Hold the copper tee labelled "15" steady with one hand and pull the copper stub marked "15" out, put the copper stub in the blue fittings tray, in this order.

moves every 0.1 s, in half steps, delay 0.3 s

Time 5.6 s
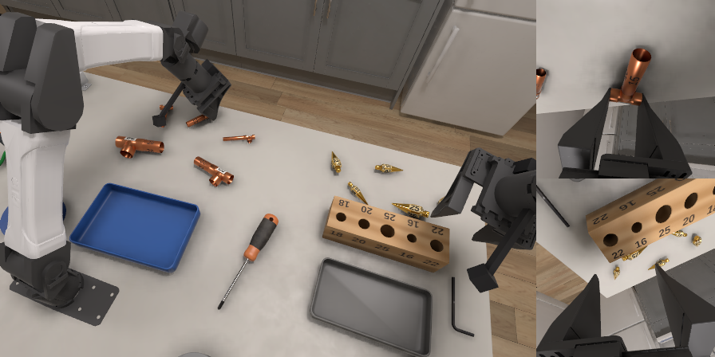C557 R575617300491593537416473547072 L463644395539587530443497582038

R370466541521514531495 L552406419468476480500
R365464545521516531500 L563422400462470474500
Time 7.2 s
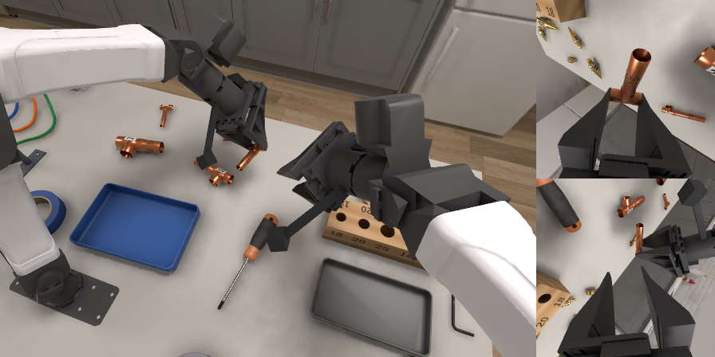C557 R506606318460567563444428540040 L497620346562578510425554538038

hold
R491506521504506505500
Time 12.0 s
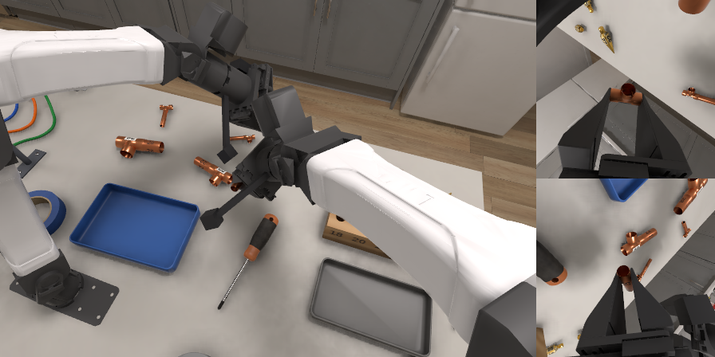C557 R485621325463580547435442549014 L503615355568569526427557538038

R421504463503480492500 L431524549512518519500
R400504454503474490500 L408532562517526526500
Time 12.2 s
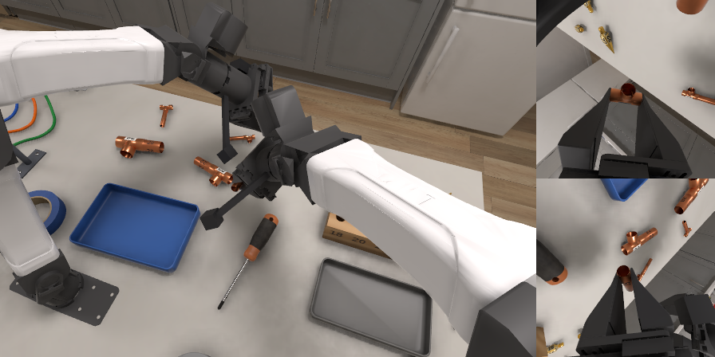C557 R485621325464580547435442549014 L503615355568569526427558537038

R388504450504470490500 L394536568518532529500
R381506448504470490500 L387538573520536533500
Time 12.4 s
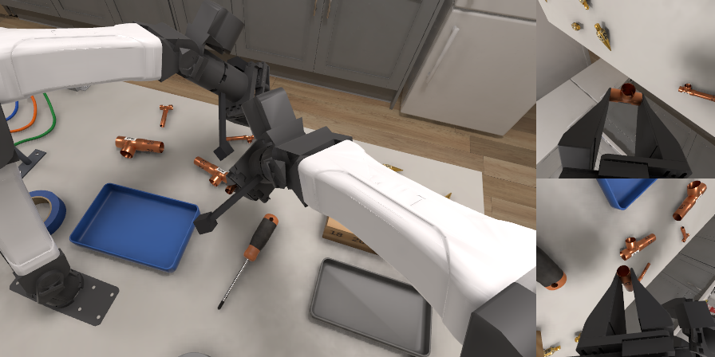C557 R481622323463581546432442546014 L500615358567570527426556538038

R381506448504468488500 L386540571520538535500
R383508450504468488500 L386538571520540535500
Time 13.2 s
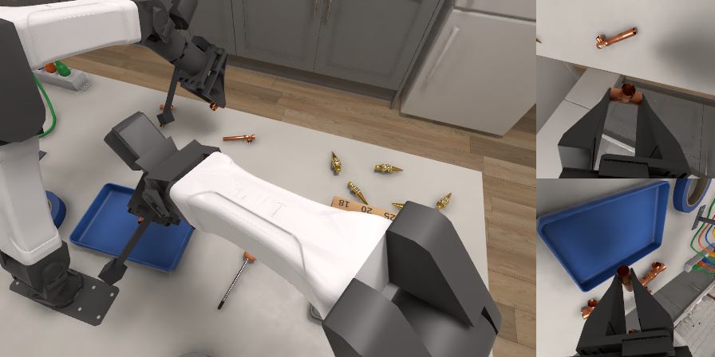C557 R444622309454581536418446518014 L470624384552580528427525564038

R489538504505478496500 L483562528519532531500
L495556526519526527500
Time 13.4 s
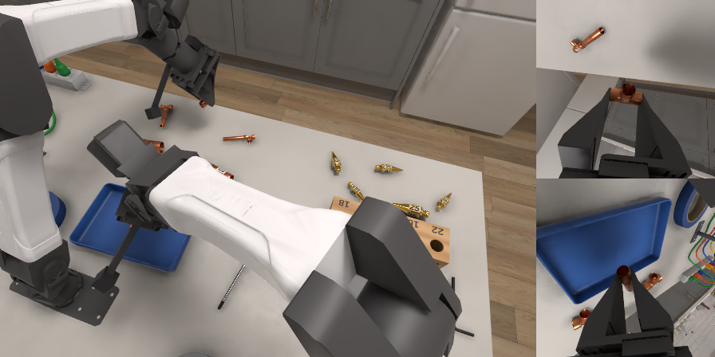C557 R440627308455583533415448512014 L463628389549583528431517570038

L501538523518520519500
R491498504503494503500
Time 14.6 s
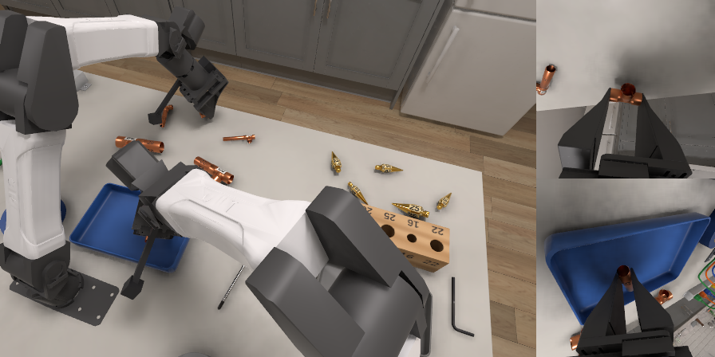C557 R443640308456585529412453503014 L462642394539587529443498582038

hold
hold
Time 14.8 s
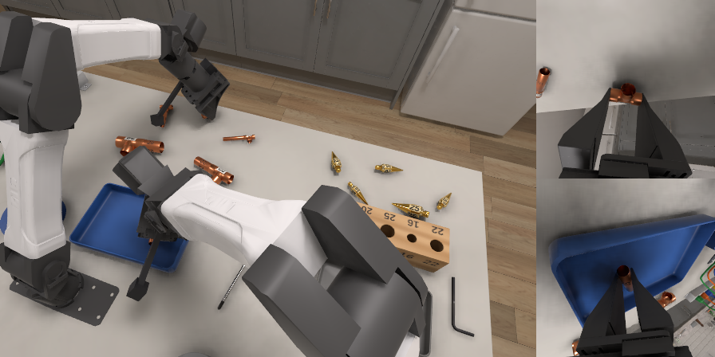C557 R443642308455585529412453502014 L462644395539587529444498582038

R494500502501498504514 L501508504
R496498501 L501510504503502501518
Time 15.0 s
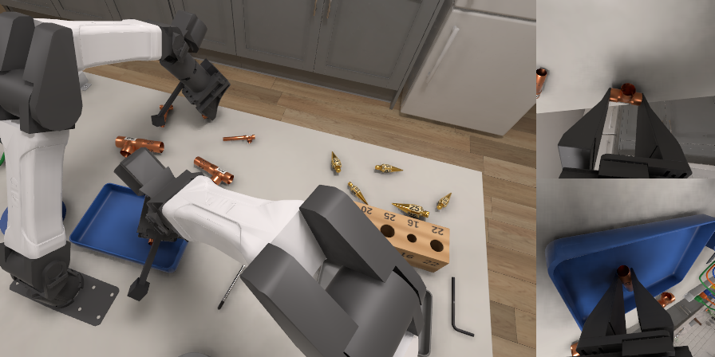C557 R442642308455584530412452502014 L462644395539587530444497582038

R497488499
R504474494 L500504504
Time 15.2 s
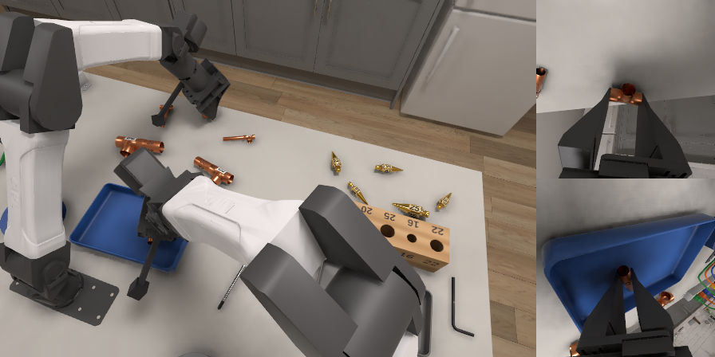C557 R442642309454584530413452501014 L462644395539587530444497582038

R515452488 L502494495
R530432477500498500514 L499476492
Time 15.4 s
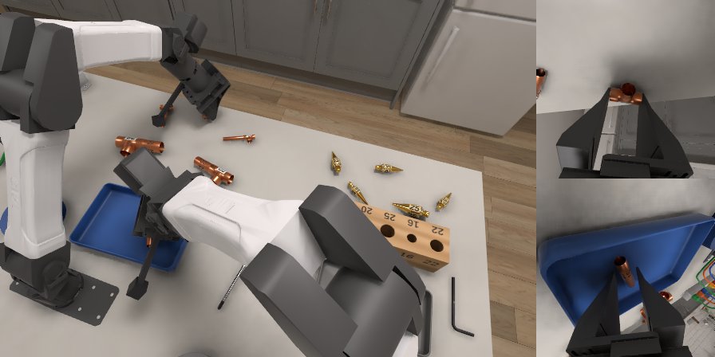C557 R442642309453583530413451501028 L462644396539587531444496582050

R550422463 L494450485
R569422447497498497511 L489424477498502501503
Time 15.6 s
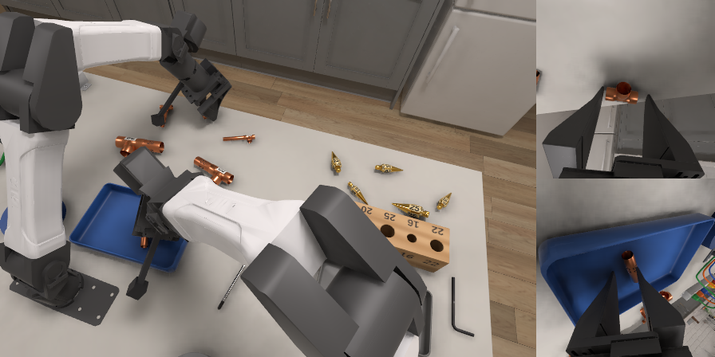C557 R442641309453583530413450501028 L462644396538587532443495582055

R584428434 L481402469
R590432428493498494507 L476396456
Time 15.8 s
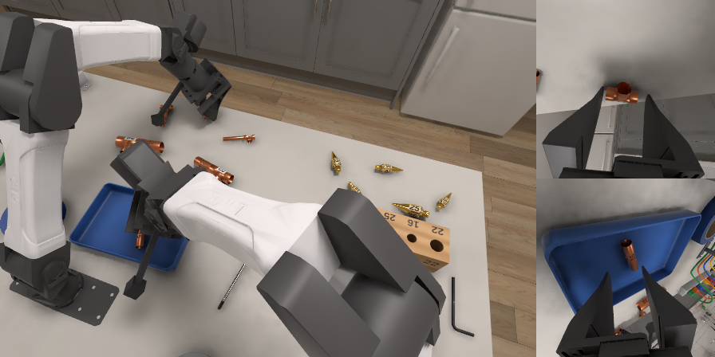C557 R443635308452582532414449500042 L462643396538587532443495582056

R587440431 L473404448
R577452439 L474418446
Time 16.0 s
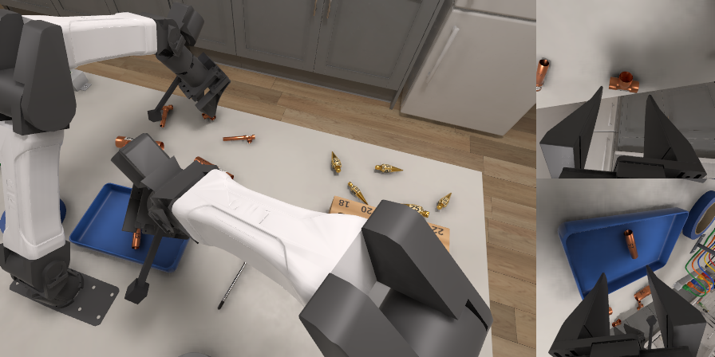C557 R448628305451581532414448500053 L461637396539586533443494582059

R556472456 L478446455
R535488469 L485472467
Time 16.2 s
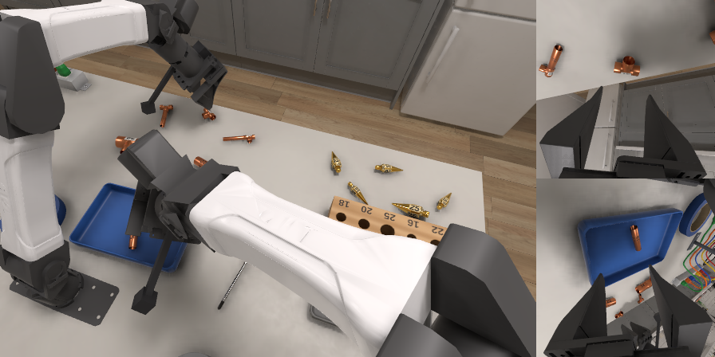C557 R454622300451581532414449500060 L460629394539586534443493582059

R519500482496498495500
hold
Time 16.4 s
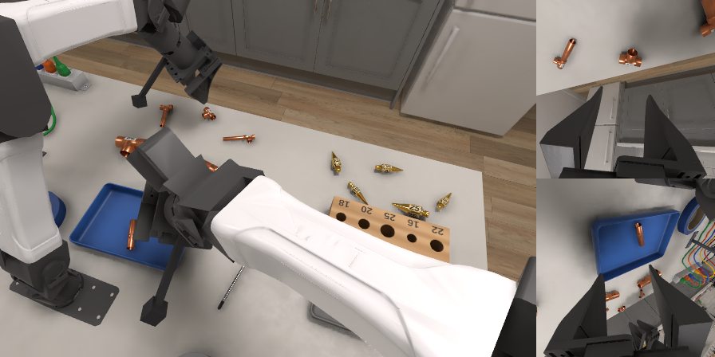C557 R459618297452581532414449500060 L458622391539586534443494582059

hold
hold
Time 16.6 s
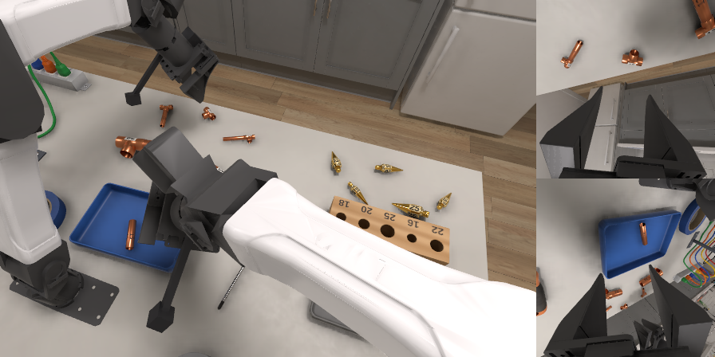C557 R461617295453582531414450501060 L457620389538587532443494582059

R504502494
hold
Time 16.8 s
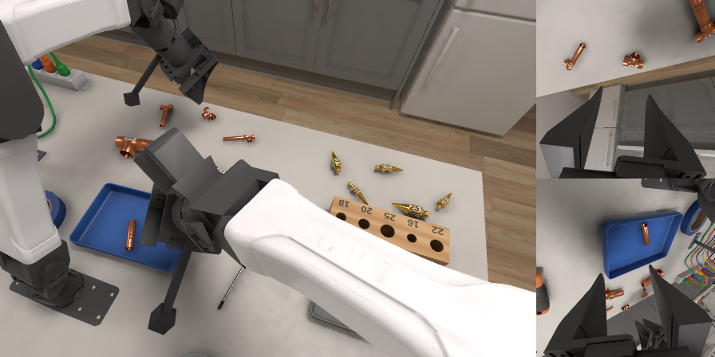C557 R461617294453583531413450501060 L457621388538587531443495582059

hold
hold
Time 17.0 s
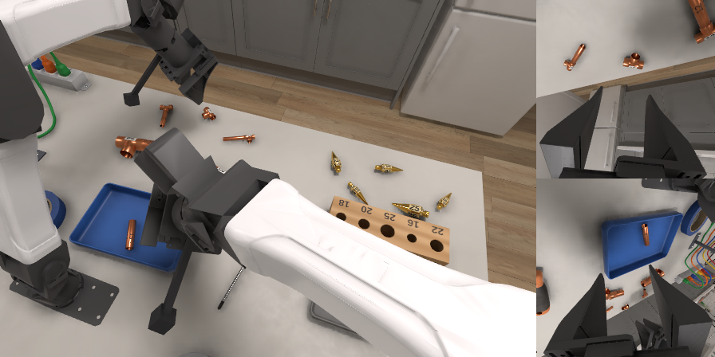C557 R461617294453583531413450501060 L457621388538587531443495582059

hold
hold
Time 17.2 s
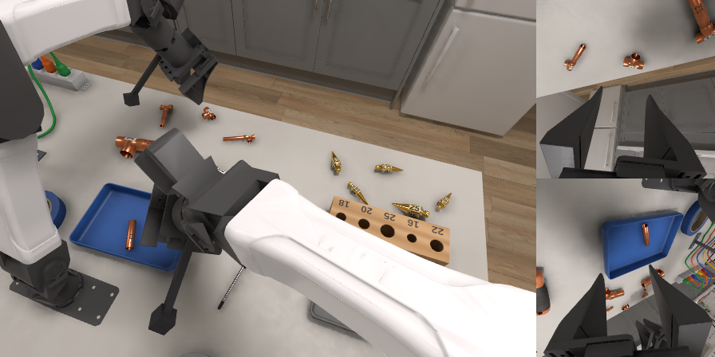C557 R462617294453583531413450501060 L457621388538587531443495582059

hold
hold
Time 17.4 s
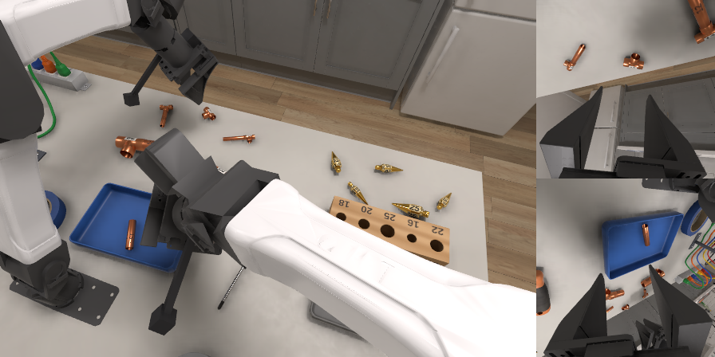C557 R462617294453583531413450501060 L457621388538587531443495582059

hold
hold
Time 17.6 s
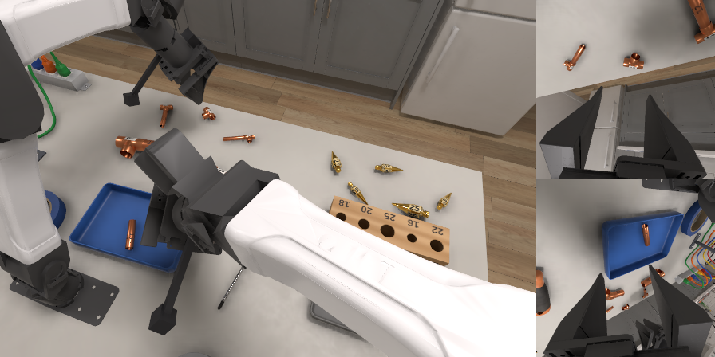C557 R462617294453583531413450501060 L457621388538587531443495582059

done
